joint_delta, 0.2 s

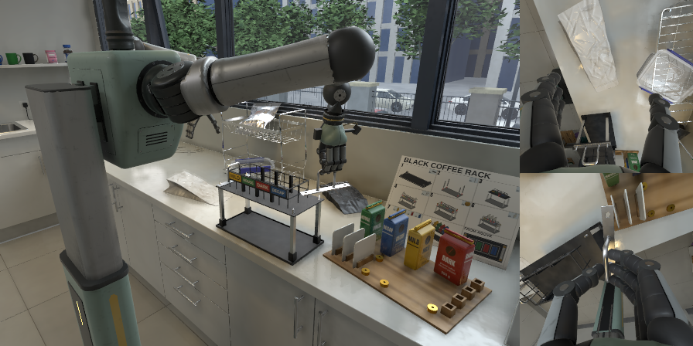R joints 118 64 -117 111 -77 13 -111, 496 -339 327, 7 12 -99, -38 -91 -14, 4, tips 0 -11 145, 23 10 147, 0 10 147, -23 10 147. L joints 120 48 -134 83 -71 22 -70, 575 415 310, 0 0 -100, 98 -20 0, 126, tips 0 76 145, 23 -74 147, 0 -74 147, -23 -74 147. Torso joints 870. Base. Camera -325 -874 661, 66 67 -34, 71 -71 -2

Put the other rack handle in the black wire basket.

R543454473531512543478496t500509496i500496498m500496498r500495498 L502500500500499501500500 T499 B500500500
